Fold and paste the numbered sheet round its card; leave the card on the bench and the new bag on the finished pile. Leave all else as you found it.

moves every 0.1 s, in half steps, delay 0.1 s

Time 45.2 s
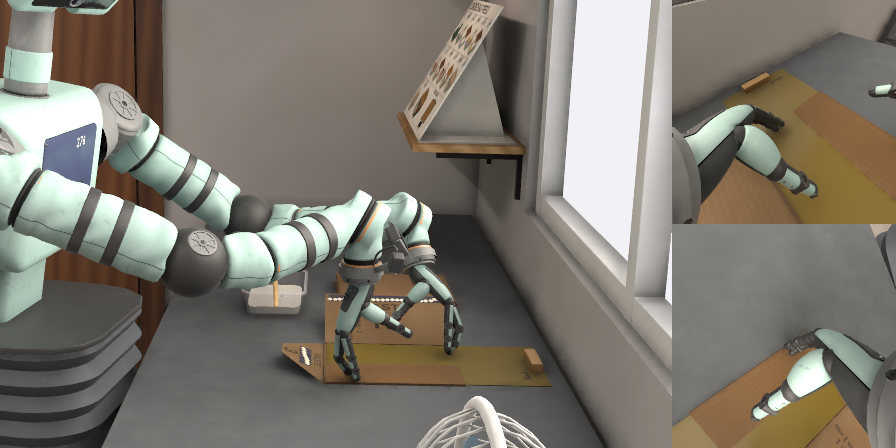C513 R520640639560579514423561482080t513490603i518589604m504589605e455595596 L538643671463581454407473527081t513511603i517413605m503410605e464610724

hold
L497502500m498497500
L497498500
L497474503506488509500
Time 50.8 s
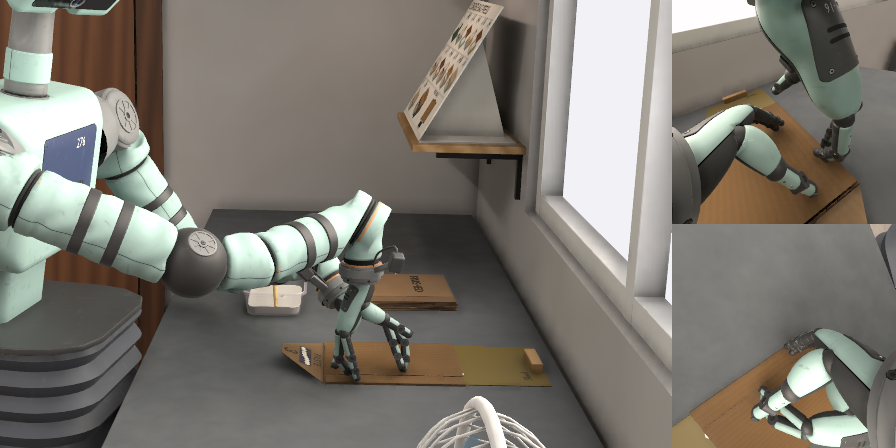C513 R520640639560579514423561482080t513490603i518589604m504589605e455595596 L516647647499584445401505511081t513511603i518411604m504410605e441631723

hold
Lm498503501
Rm500504499
hold
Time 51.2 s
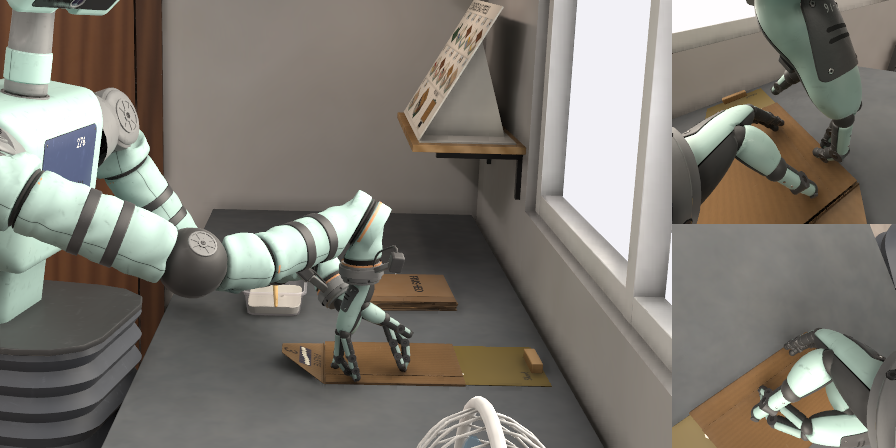C513 R520640639560579514423561482080t513490603i518589604m503589605e455595596 L516647647499584445401505511081t513511603i518411604m503410605e441631722

hold
hold
hold
hold
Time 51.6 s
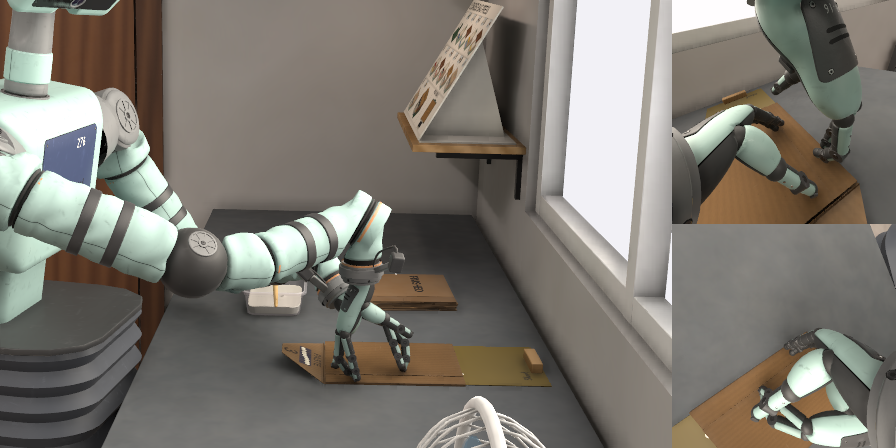C513 R520640639560579514423561482080t513490603i518589604m503590605e455595596 L516647647499584445401505511081t513511603i518411604m504410605e441631723

hold
hold
hold
hold
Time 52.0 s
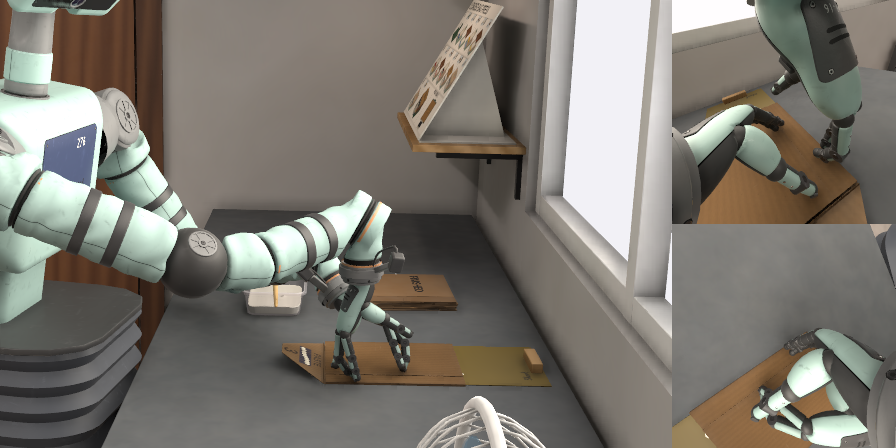C513 R520640639560579514423561482080t513490603i518589604m503590605e455595596 L516647647499584445401505511081t513511603i518411604m504410605e441631723

hold
hold
Lm497503501
hold
